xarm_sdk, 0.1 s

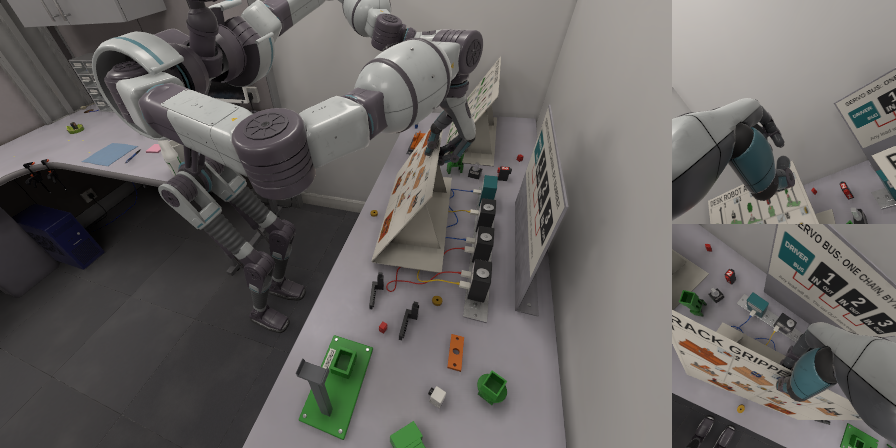R 731 30 1023, -55 0 -84, 84 0 -55, 0, tips 21 50 153, 30 66 155, 6 69 154. L 741 357 1119, 57 8 -82, -81 -11 -58, 8, tips 24 -38 133, 26 -78 135, 8 -54 93. Base. Camera 814 -751 1483, -34 66 -67, 92 37 -11
right.set_servo_cartesian([730.8, 30.3, 1023.2, -146.8, 0.3, 90.0])
right.set_gripper_position(0)
right.move_thumb(21.5, 50.2, 152.7)
right.move_index(30.3, 66.4, 154.6)
right.move_middle(5.7, 69.1, 153.8)
left.set_servo_cartesian([741.2, 357.1, 1119.2, -144.7, 0.0, -82.6])
left.set_gripper_position(55)
left.move_thumb(24.5, -38.1, 133.1)
left.move_index(26.5, -78.2, 134.9)
left.move_middle(8.1, -54.2, 92.6)
base.move(0.0, 0.0, 0.0)

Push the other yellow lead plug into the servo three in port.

right.set_servo_cartesian([730.6, 29.3, 1018.2, -146.7, 0.2, 90.1])
right.move_thumb(25.5, 83.6, 136.4)
right.move_index(29.1, 42.6, 142.8)
right.move_middle(6.7, 59.7, 148.7)
left.set_servo_cartesian([741.0, 357.0, 1119.3, -144.7, 0.1, -82.6])
left.set_gripper_position(54)
left.move_thumb(24.6, -38.6, 133.0)
left.move_index(26.4, -77.8, 134.9)
left.move_middle(8.1, -54.8, 92.0)
base.move(0.1, 0.0, 0.0)
